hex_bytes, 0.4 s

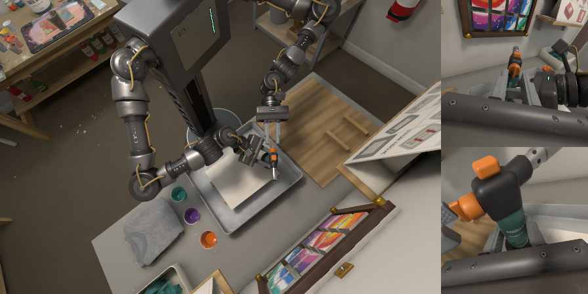R 96 743 233, 81 52 -27, -44 24 -87, 38. L 94 660 279, -4 25 -97, -100 0 4, 24. Base. Camera 915, -13 92 37, 99 14 0

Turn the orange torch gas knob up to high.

800800800800800800FEE8078018A8800800800C8D800800800
